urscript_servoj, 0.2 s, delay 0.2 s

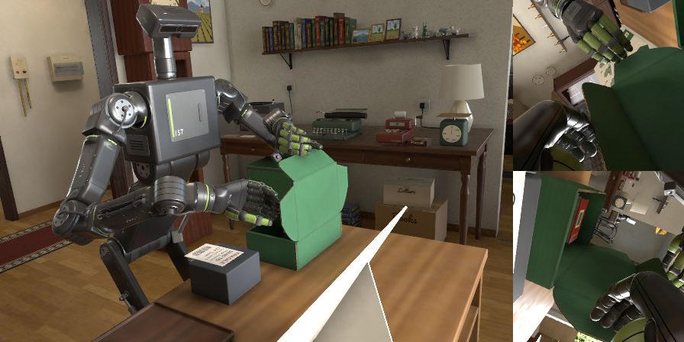R joints 15 40 -8 104 95 -54 -127, 530 -199 157, 89 30 -34, -31 95 1, 35, tips 15 21 124, 21 71 125, 4 72 125, -12 74 121, -27 76 109. L joints 38 29 -46 126 17 -48 -49, 517 14 267, 98 -5 -17, 5 100 -3, 36, tips 15 -21 125, 20 -73 125, 4 -72 125, -12 -73 122, -27 -75 109. Torso joints 420. Base. Camera 1059 -903 490, -60 76 -25, 79 60 -7
servoj([0.2608, 0.6959, -0.1458, 1.8214, 1.6567, -0.9350, -2.2105]) # right
rq_move(161) # right
set_thumb([0.015, 0.021, 0.124]) # right
set_index([0.021, 0.071, 0.125]) # right
set_middle([0.004, 0.072, 0.125]) # right
set_ring([-0.012, 0.074, 0.121]) # right
set_little([-0.027, 0.076, 0.109]) # right
servoj([0.6676, 0.5023, -0.7983, 2.1909, 0.2898, -0.8344, -0.8627]) # left
rq_move(158) # left
set_thumb([0.015, -0.021, 0.125]) # left
set_index([0.020, -0.073, 0.125]) # left
set_middle([0.004, -0.072, 0.125]) # left
set_ring([-0.012, -0.073, 0.122]) # left
set_little([-0.027, -0.075, 0.109]) # left
set_torso([0.420])
set_base([0.000, 0.000, 0.0000])

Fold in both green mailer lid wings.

servoj([0.2623, 0.6955, -0.1466, 1.8201, 1.6563, -0.9351, -2.2092]) # right
rq_move(159) # right
set_thumb([0.015, 0.021, 0.125]) # right
set_index([0.021, 0.073, 0.125]) # right
set_ring([-0.013, 0.072, 0.121]) # right
set_little([-0.027, 0.075, 0.109]) # right
servoj([0.5794, 0.5082, -0.8138, 2.1896, 0.2816, -0.8492, -0.8617]) # left
rq_move(159) # left
set_index([0.024, -0.073, 0.125]) # left
set_ring([-0.012, -0.074, 0.122]) # left
set_base([0.000, 0.000, 0.0001])
